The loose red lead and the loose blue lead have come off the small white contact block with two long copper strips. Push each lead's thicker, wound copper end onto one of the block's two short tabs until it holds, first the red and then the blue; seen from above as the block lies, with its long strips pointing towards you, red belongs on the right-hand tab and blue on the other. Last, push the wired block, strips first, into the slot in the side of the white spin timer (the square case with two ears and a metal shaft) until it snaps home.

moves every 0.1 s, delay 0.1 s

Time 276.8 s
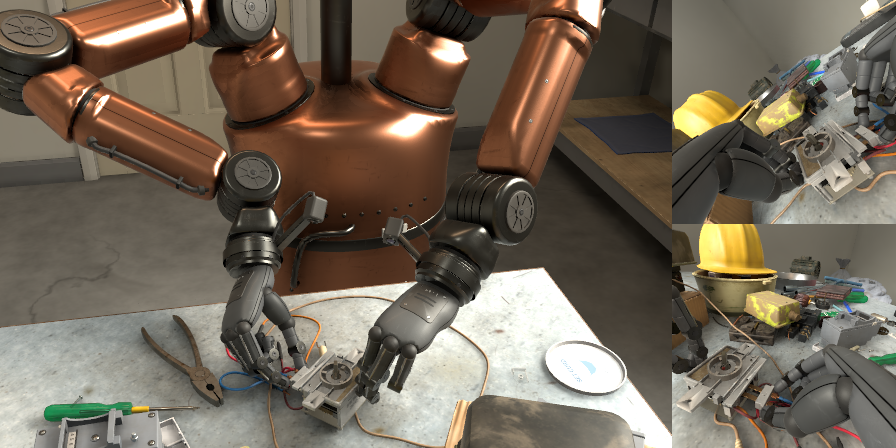C531 R486626385556571458442498418009t511524605i513554605m505537563r492534555e408565449 L508621372466592480546535582000t513466604i519459605m506459605r492465550e564540454

R504500497t503519493i503481493m500500497
R505499497t503513496i502487496r500500497 L498500501
Rt502509498i501491498m500500497
R504499499t503506498i501492498m500500497r500500498
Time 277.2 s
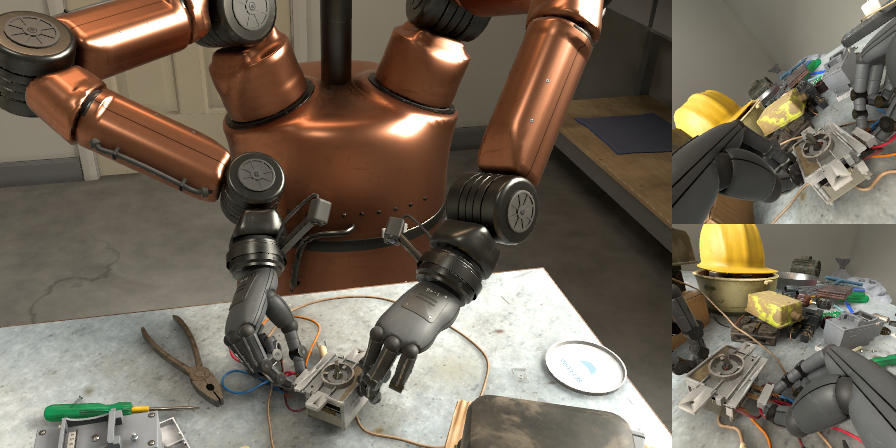C531 R487626384556572458442498419004t510528604i513552605m505537560r492534553e409565448 L508621372466592479546535582000t513466604i519459605m506459605r492465550e564540454

Rt503505499i501494499r500500498
R503499499t503504499i501495499m500500497r500500498
Rt503502500i501497499
Rt503501500i500497499m500500499r500501499
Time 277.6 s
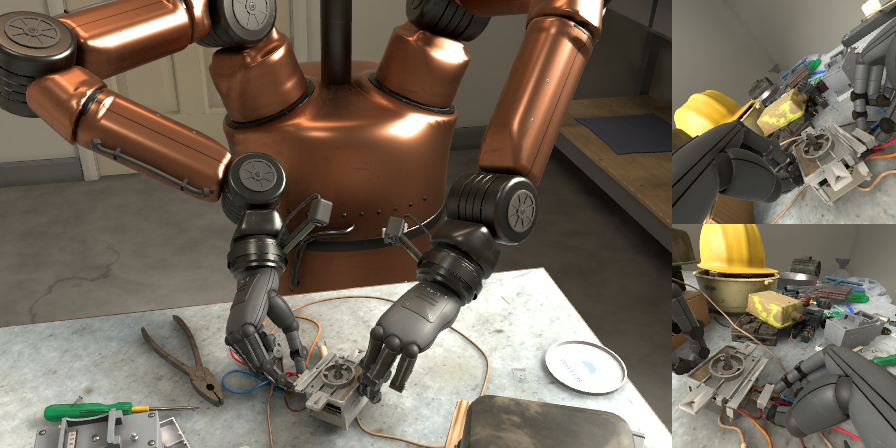C531 R487626384556572458442498419005t510527604i513552605m506537556r492534551e410565448 L508620372466592479546535582000t513466604i519459605m506459605r492465550e564540454

Ri500498499m500500501r500501500
R504499499t503501500i500498500m500500502r500500501
R505499498m500500503r500500502
R506499497i500498500r500500502
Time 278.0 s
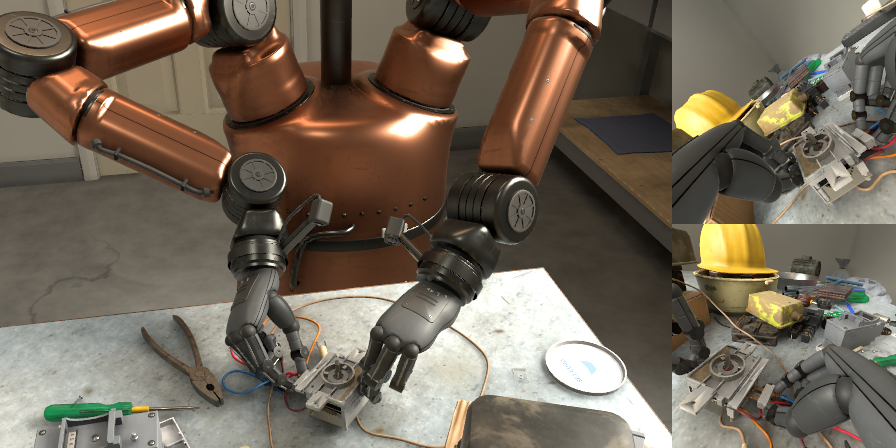C531 R487626383556572458442498419005t510527604i513553605m506537558r492534551e410565448 L508620372466592479545535582000t513466604i519459605m506459605r492465550e564540454

R507499497r500500502 Li500501500
R506499497t503500501m500500501
Ri500499500m500500501
Rr500500501
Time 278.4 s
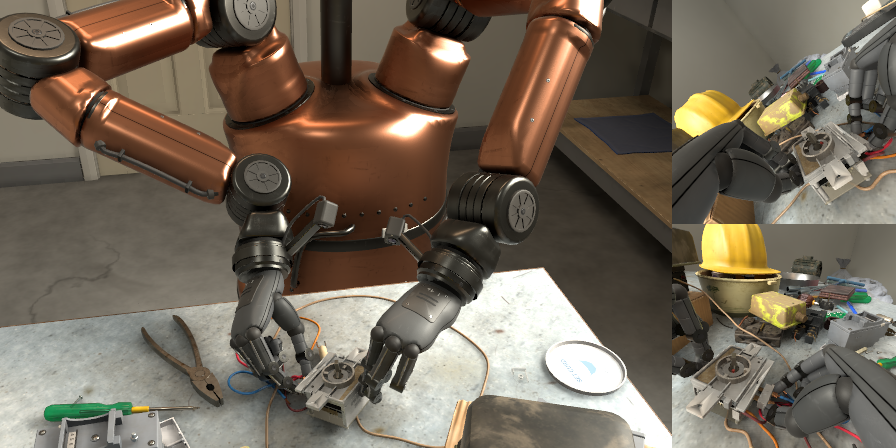C531 R488626383556572458442498419005t510527604i513553605m506537560r492534553e411565447 L508620372466592479546535582000t513466604i519459605m506459605r492465550e564540454

Rt503501500i500498500
Rm500500501
hold
Rt503501500
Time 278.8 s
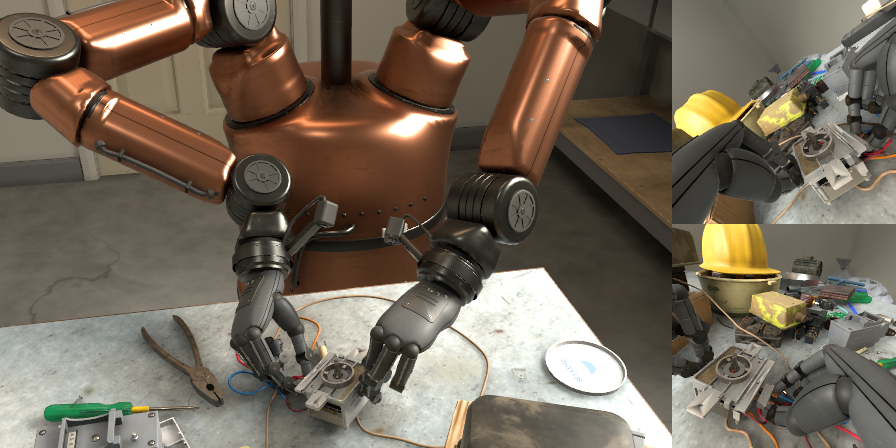C531 R489626383556572458442498419005t510527604i513553606m506537561r492534554e411565447 L508620372466592479546535582000t513466604i519459605m506459605r492465550e564540454

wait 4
Li501500500
hold
hold
hold
R504499499 L497502502501500502500
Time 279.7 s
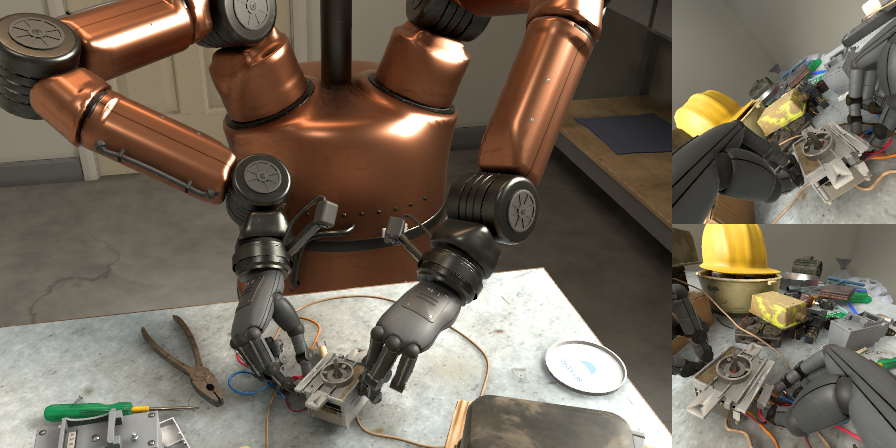C531 R489626383556572458442498419005t510527604i513553606m506537561r492534554e411565447 L508620372466592479545535582000t513466604i520459605m506459605r492465550e564540454

R505499498 L497503501502500503500
R505499498 L497503501503501504500e512514500
R505499498 L498504501504501505500
R505499497 L498504501504501505500
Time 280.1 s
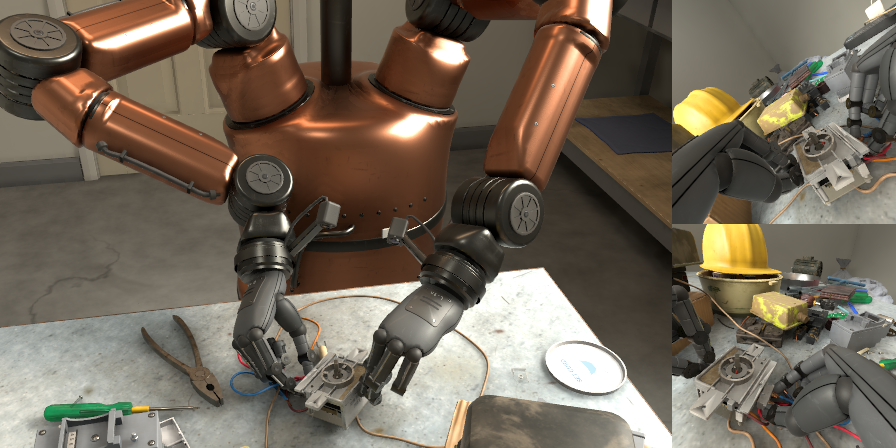C531 R489626382556572458442498419005t510527604i513553606m506537561r492534554e412565447 L508621372461591483543534583000t513466604i520459605m506459605r492465550e568544454

R505499497 L497504502503501505500e501507498
R505500498 L496504502503500504500e500506498
R505500498 L496504502503501503500
R504500498
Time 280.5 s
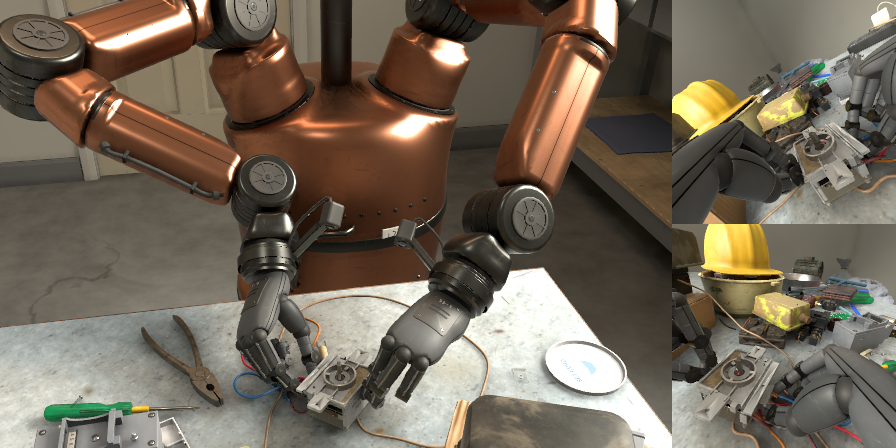C531 R490626382556572458442498419005t509527604i513552606m506537561r492534554e413565446 L509622372457589486541534585000t513466604i520460605m506459605r492465550e569545454

L495502503
hold
hold
hold
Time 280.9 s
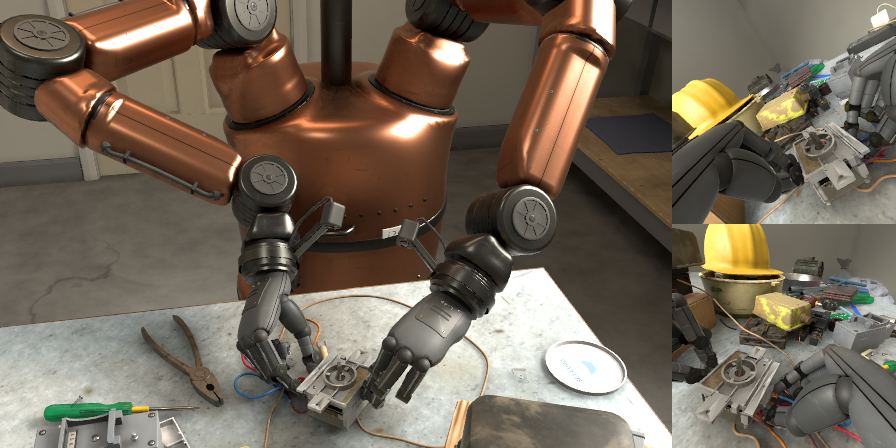C531 R490626381556572458442498419005t509526604i513552606m506537561r492534554e413565446 L509622372456589486542533585000t513466604i520459605m506459605r492465550e568545453

R505500498 Li500501500
R506500497
R506499497
R506499497 L495502503500501501500
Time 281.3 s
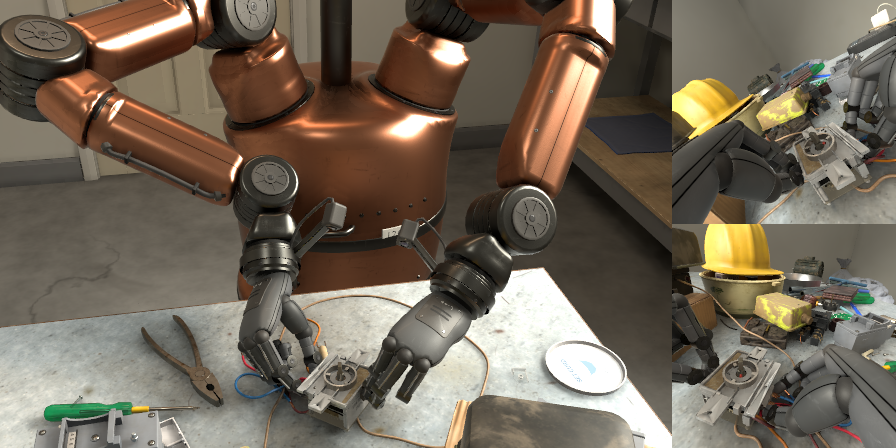C531 R491626381556572458442498419005t509526604i513552606m506537561r492534554e413565446 L509622372456589486542533585000t513466604i520459605m506459605r492465550e568545453

R507500496
R507500496
hold
hold
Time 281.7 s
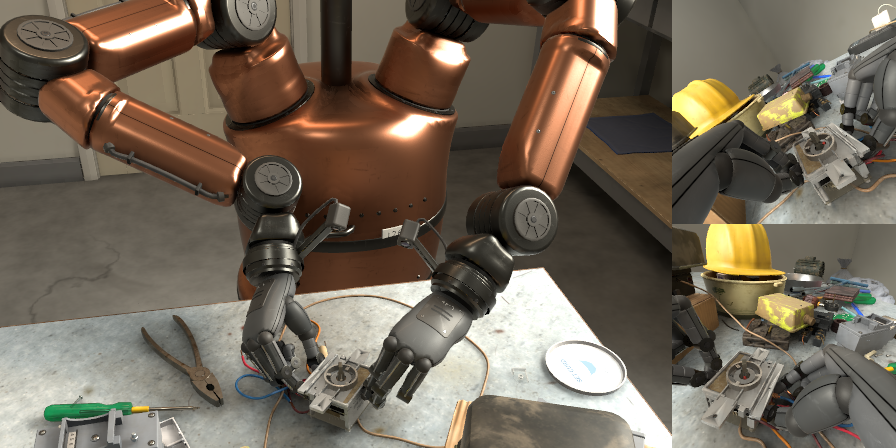C531 R492626380556572458442498419005t508526604i513552606m506537561r492534554e414565445 L509622372456589486541534585000t513466604i520460605m506459605r492465550e568545453

hold
R503500499 L494503503
R501500501t504500500i500500499r500500501 L494504503
R500500501t504497501i500503500m500500501 L494505503
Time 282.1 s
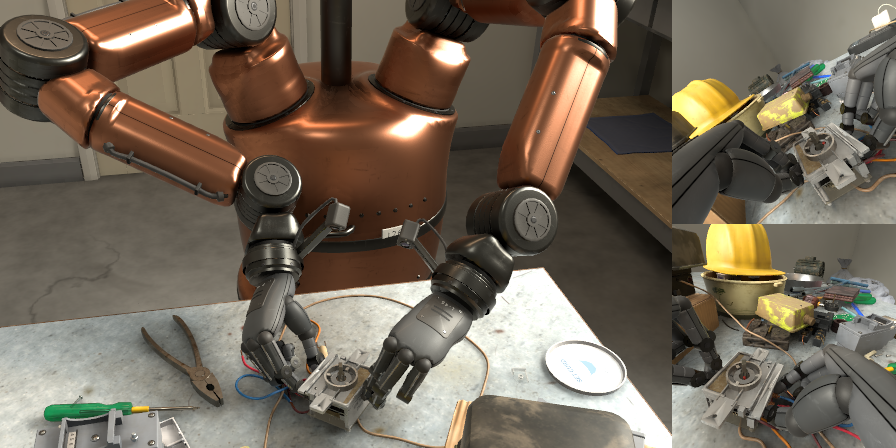C531 R491626381556572458442498419005t509527604i513552606m506537561r492534554e414565445 L509622372456589486541534585000t513466604i520460605m506459605r492465550e568546453

R499500502t504495501i500504500m500500502r500500502 L495504502
R499499502i500504500e497504502 L497502501
R498498502t504495500i500504500 L498501501
R496497503t504496500 L500501500
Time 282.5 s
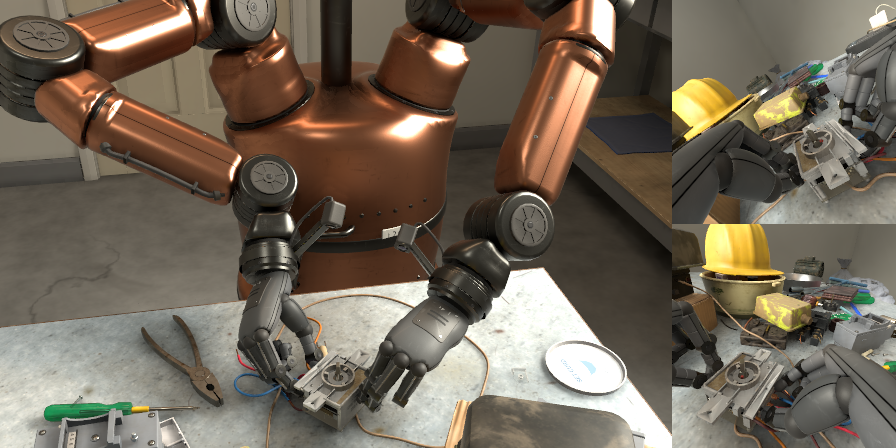C531 R490626382556571458442498419011t511522605i513556605m506537563r492534556e412566446 L508623372456589487542534584000t513466604i520459605m506459605r492465550e568546453

R494494504 L501500500t500497499
R492491506 L502498499
R490489508t500501500 L502496499
R487489509t499501500 L502493499
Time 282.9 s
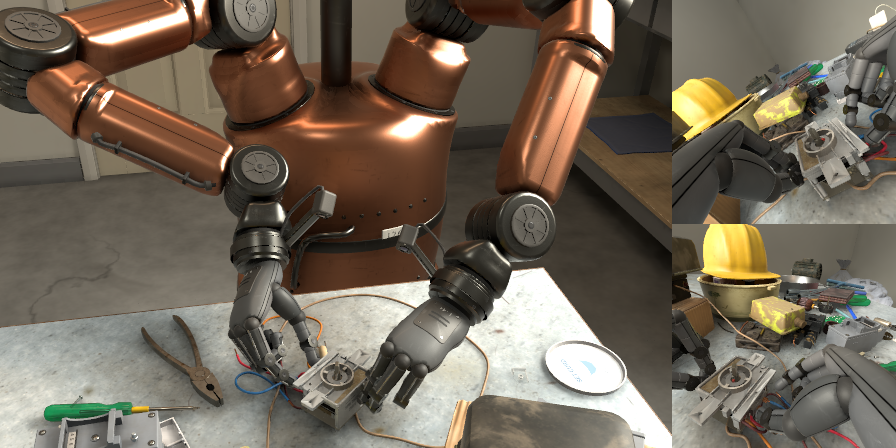C531 R488623384556571458442498418014t514520604i513557605m506537563r492534556e410563448 L508623372456589487542534584000t513466604i520459605m506459605r492465550e567546453

R486489510 L502490499
R486490510t499501500 L502488499
R487493509 L502488499
R492497505 L501492500
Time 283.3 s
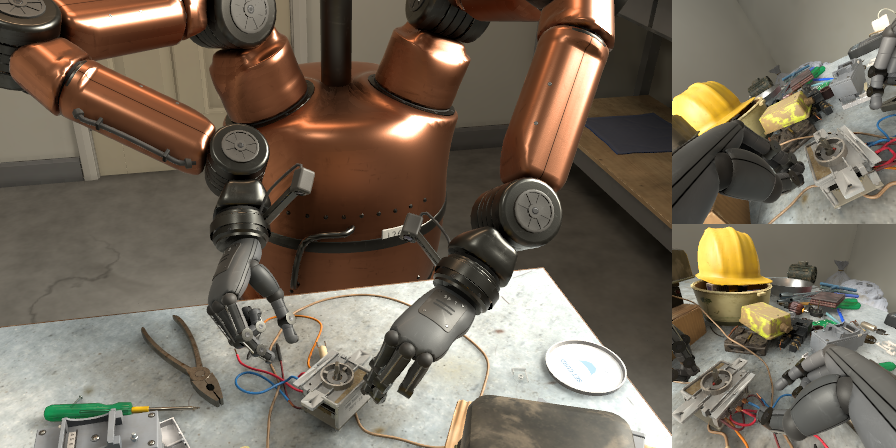C531 R482619388556571458442498419013t513521604i513557605m506537563r492534556e405558452 L509619371455589487542534584000t513466604i520459605m506459605r492465550e567543454

R498499502
hold
hold
R497494501t500493500i500506500 L500491501m500501500
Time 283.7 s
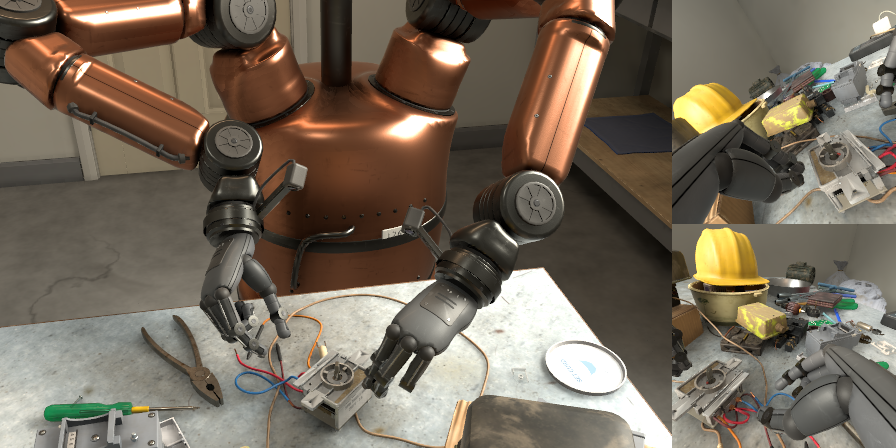C531 R481618388556571458442498418012t513522604i513557605m506537563r492534556e404557454 L509618371456589487542534584000t513466604i520459605m506459605r492465550e566542454

R495487502t500481500i500518500 L501483503t499503500i501495501m500494501r500501501
R493481504t500480500i500519500e494485509 L503474506t499516501i502484502m501483502r500501503
R491478505e492482512 L505470510t499524500i501472501m500475500r500501504
R489476506 L507468516i500479500m499477500r500500504
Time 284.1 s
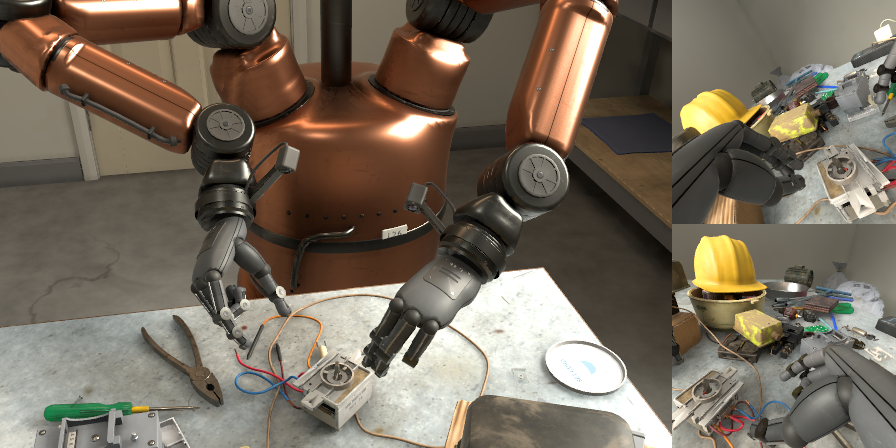C531 R478612390556571458442498419037t513505605i513574606m506537563r492534556e402552456 L510610373456589487542534584010t512473605i521451607m506450606r492466552e567536456

R489474505i500502500 L509469522t501513499i498485498m499486499
R491476505 L510473523
R492479505 L509476521t501502500
R492483504 L507480517
